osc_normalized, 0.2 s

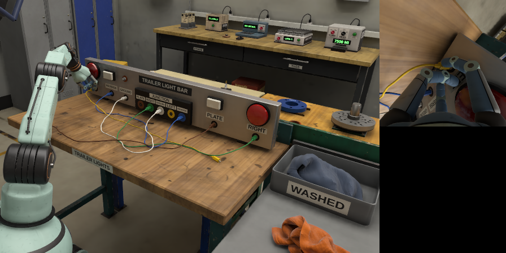R 604 461 915, 54 -1 -84, 84 -1 54, 15, tips 0 24 114, 12 -1 141, -12 -1 142. Base. Camera -488 -884 1485, 76 50 -42, 57 -82 4

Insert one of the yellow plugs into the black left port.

[0.000, 0.000, 0.000, 0.000, 0.000, 0.000, 0.99, 0.000, -0.003, -0.014, 0.060, 0.008, 0.022, -0.057, 0.003, 0.015, 0.000, 0.000, 0.000]
